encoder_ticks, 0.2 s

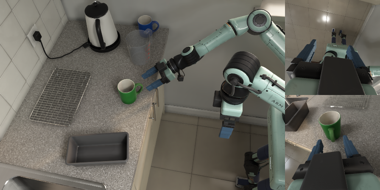R joints 33 47 45 89 53 -3 -111, 641 -133 79, 79 44 -43, 49 -87 0, 62. L joints -23 6 5 71 -21 107 22, 323 165 345, 0 0 -100, 0 -100 0, 94. Torso joints 336. Camera 414 606 1066, 19 -55 -81, -97 -22 -8
2422,2579,2565,3058,2650,2019,789,62,1784,2118,2100,2860,1806,3264,2293,94,336

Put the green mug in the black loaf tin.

2410,2580,2552,3048,2653,2028,790,62,1784,2118,2100,2860,1806,3264,2293,94,336
